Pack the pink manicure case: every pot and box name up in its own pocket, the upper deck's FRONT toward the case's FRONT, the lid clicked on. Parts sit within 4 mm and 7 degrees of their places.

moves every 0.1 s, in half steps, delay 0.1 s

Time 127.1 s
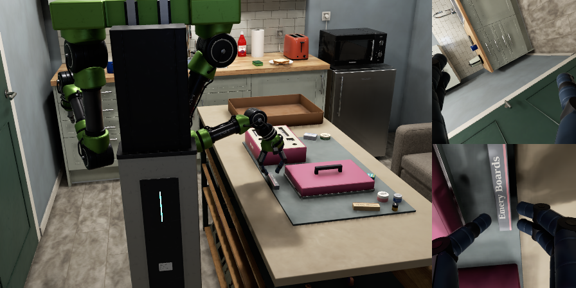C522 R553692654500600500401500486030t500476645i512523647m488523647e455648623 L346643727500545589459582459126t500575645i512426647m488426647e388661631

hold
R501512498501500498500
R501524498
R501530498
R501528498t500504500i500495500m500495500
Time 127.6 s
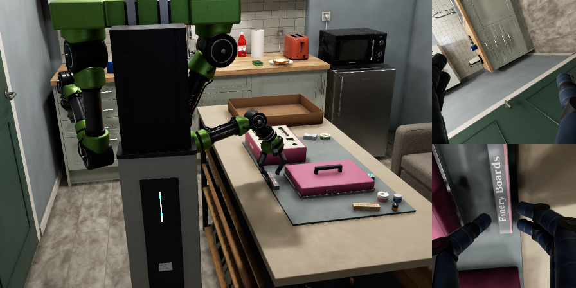C522 R553694654500600500401500486030t500476645i512523647m488523647e455648623 L346643727500545589459582459126t500575645i512426647m488426647e388661631

Rm500494500
Rt500504500i500494500
R501502498t500504500i500494500m500494500
Rt500504500i500494500m500494500
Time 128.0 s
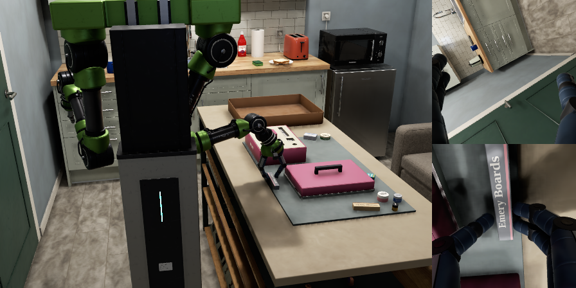C522 R553697654500600500401500486021t500480645i512518647m488518647e454647623 L346643727500545589459582459126t500575645i512426647m488426647e388661631

Rt500504501i500494500m500494500
Rt500501499i500498499m500498499
Rt500505498i500496498m500496498
Rt500508496i500494497m500494497
Rt500509496
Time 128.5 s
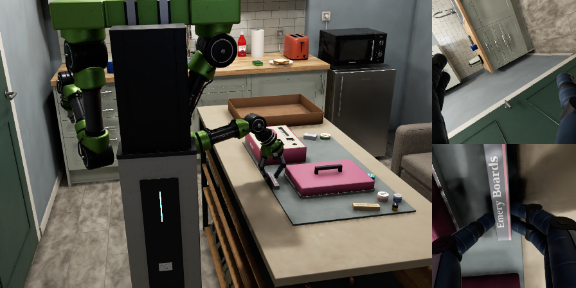C522 R553697654500600500401500486016t500481645i512515647m488515647e454647623 L346643727500545589459582459126t500575645i512426647m488426647e388661631

R500498500t500509497i500493498m500493498
R501486503
R505468511
R521444534m500493497
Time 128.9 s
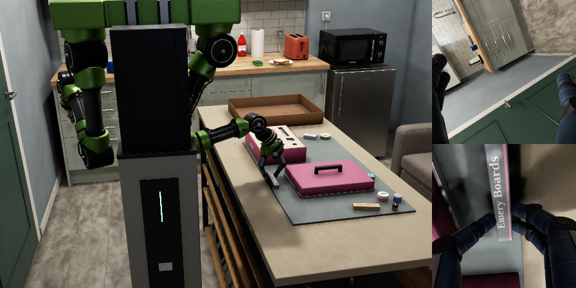C522 R553696654500600500401500486015t500483645i512515647m488515647e454647623 L346643727500545589459582459126t500575645i512426647m488426647e388661631

R534424560
R533410583
R524404596500498500500
R514408607
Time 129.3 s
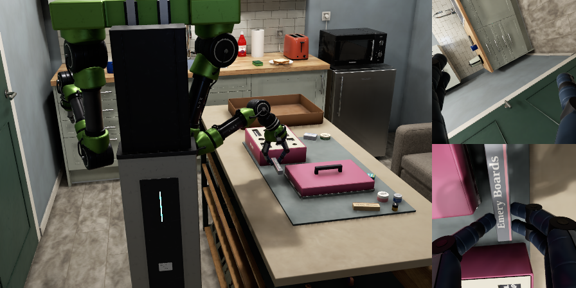C522 R557683665501600500401501486015t500483645i512515647m488515647e466653621 L346643727500545589459582459126t500575645i512426647m488426647e388661631

R512416613
R519438625
R525460633
R532482641
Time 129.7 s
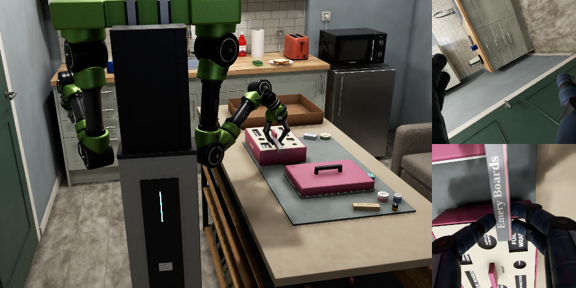C522 R560670682501600500401501486015t500483645i512515647m488515647e489660628 L346643727500545589459582459126t500575645i512426647m488426647e388661631

R534492642502498501500
R534496642
R534498642502498501500
R532498641
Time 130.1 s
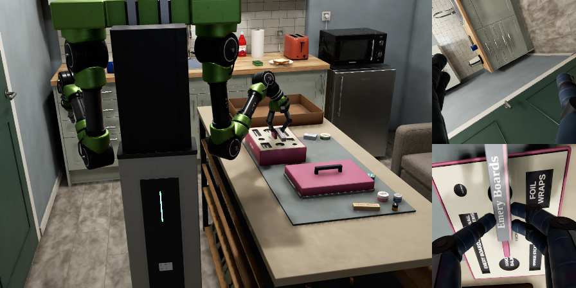C522 R566668710500600500401500485015t500483645i512515647m488515647e506660646 L347643727500545589459581459126t500575645i512426647m488426647e388661631

R532498641500498500500
R531504638
R532512631
R526528610
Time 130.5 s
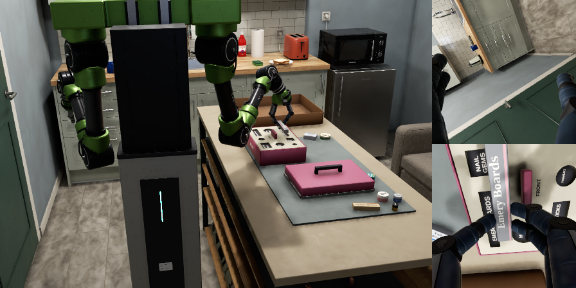C522 R572669735500600499401500484015t500483645i512515647m488515647e516656665 L347643727500545589459581459126t500575645i512426647m488426647e388661630

R520542584
R512544550
R506534523
R503518507
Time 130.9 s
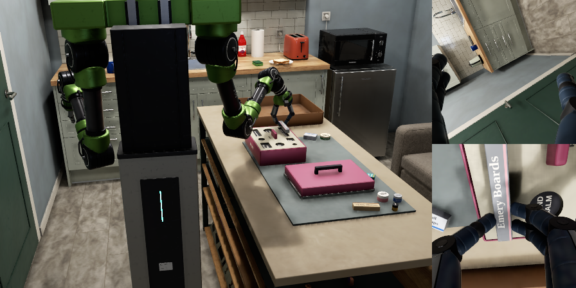C522 R576675749500600499401500484015t500483645i512515647m488515647e520651676 L347643727500545589459581459126t500575645i512426647m488426647e388661630

hold
hold
hold
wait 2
R498498496
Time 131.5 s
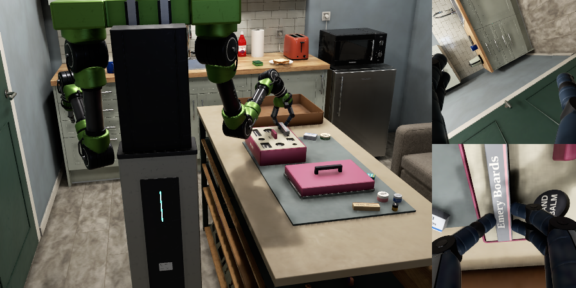C522 R576677750500600500401500484015t500483645i512515647m488515647e520651676 L347643727500545589459581459126t500575645i512426647m488426647e388661630

Rt500507498i500492497
hold
hold
R497498498500498500500
R497500498499496502500
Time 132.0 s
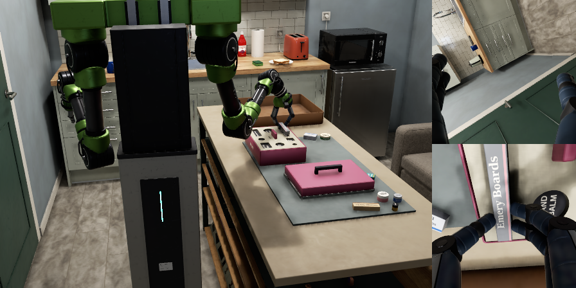C522 R576677749500600500401500484015t500482645i512515647m488514646e520651675 L347643727500545589459581459126t500575645i512426647m488426647e388661630

R497502498
R499506497499498502500
R499510497
R499514497
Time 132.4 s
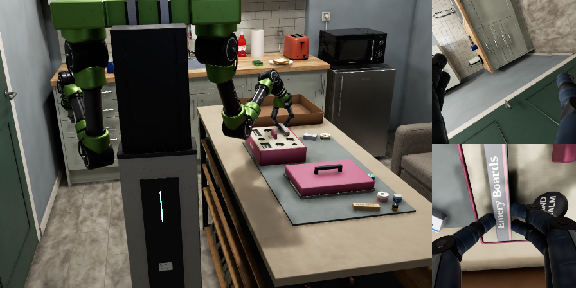C522 R576678749499600499402499482015t500482645i512515647m488514646e520651675 L347643727500545589459581459126t500575645i512426647m488426647e388661630

hold
hold
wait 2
Rt500504499i500496499m500497499
Rt500499500i500499500m500499500
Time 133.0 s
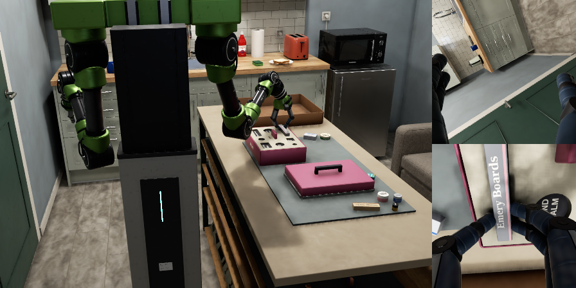C522 R575680749499600499402499482015t500482645i512515647m488514646e520652675 L347643727500545589459581459126t500575645i512426647m488426647e388661630

Rt500499500i500502500m500502500
Rt500497500i500503500m500503500
Rm500503500
Ri500502500
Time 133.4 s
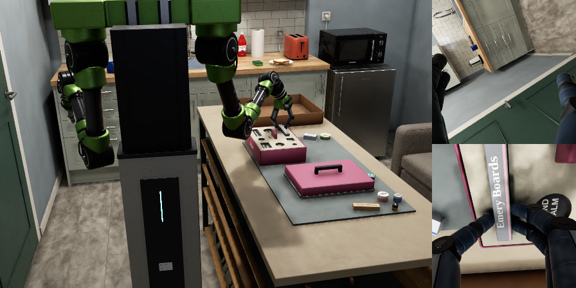C522 R575680749499600499402499482019t500480645i512517647m488516647e520652675 L347643727500545589459581459126t500575645i512426647m488426647e388661630

Rt500501500i500503500m500503500
Rt500501500
R498494499t500500501
R498486499t500499500
R499470497
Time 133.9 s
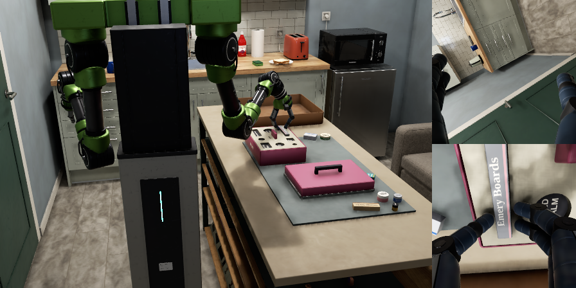C522 R575679749499600499402499482024t500479646i512520647m488520647e520652675 L347643727500545589459581459126t500575645i512426647m488426647e388661630

R499452497
R499446497
R498452499
R499468497
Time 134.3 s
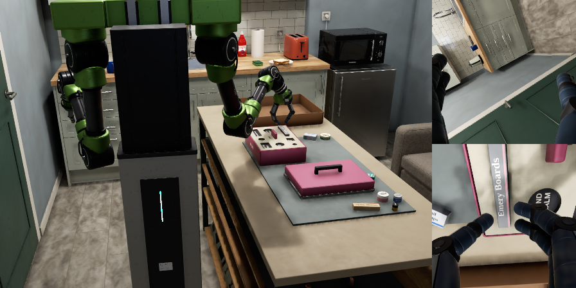C522 R575672749499600499402499482024t500478645i512520647m488520647e521651677 L347643727500545589459581459126t500575645i512426647m488426647e388661630

hold
R499492497
hold
hold
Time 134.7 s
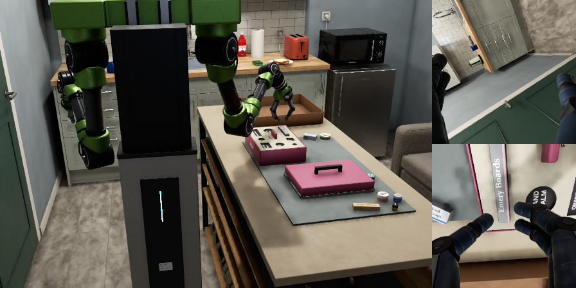C522 R575669749499600499402499482024t500478645i512520647m488520647e521650678 L347643727500545589459581459126t500575645i512426647m488426647e388661630

hold
B504499504
B513497514
B523495524
B525495525
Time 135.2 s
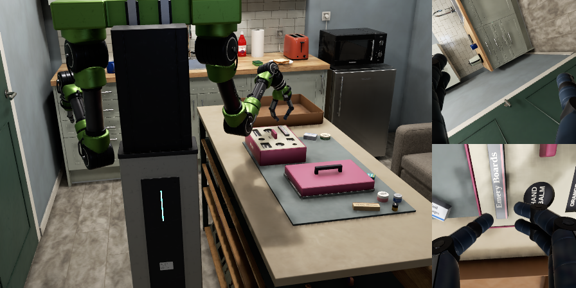C522 R573669752499600499402499480024t500478645i512520647m488520647e521650681 L345642726498545589460582458126t500575645i512426647m488426647e388661632

B517496517
hold
hold
hold
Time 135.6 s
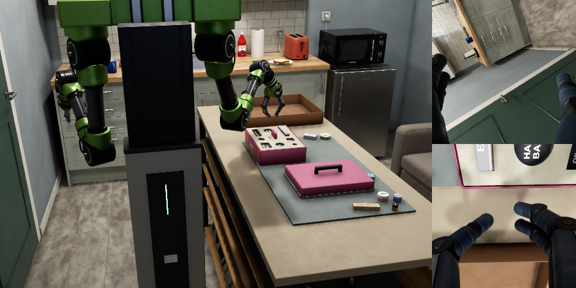C522 R566670769499600498403499475024t500478645i512520647m488520647e517650692 L340644732494546589462581455126t500575645i512426647m488426647e388661636

R500496493 L500496493 B494501494
R497504508 B489503487
L498504511
hold
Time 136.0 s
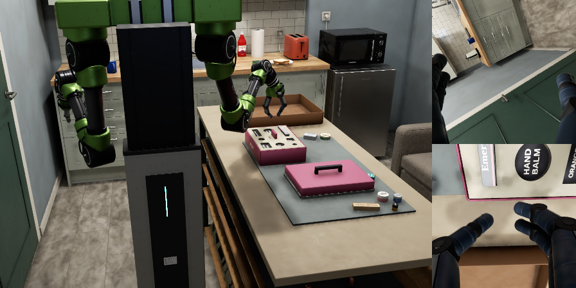C522 R569669763499600499403499477024t500478645i512520647m488520647e519650689 L342643729495545589461581457126t500575645i512426647m488426647e388661635

hold
hold
hold
hold
